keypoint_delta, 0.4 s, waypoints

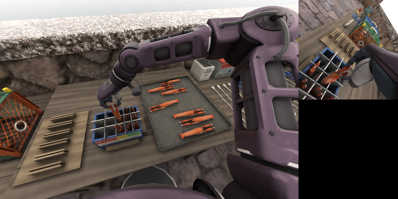R -138 303 223, -4 100 6, -97 -2 -25, 13, tips 12 21 105, 13 57 105, 6 37 58, -8 35 51, -18 33 46. Base. Head -1 50. Camera 522, 0 77 64, 100 0 0

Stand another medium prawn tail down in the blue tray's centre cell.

R502566493484498510509498517t501506499i501495499m500500500r500499501l501500500 B500500500
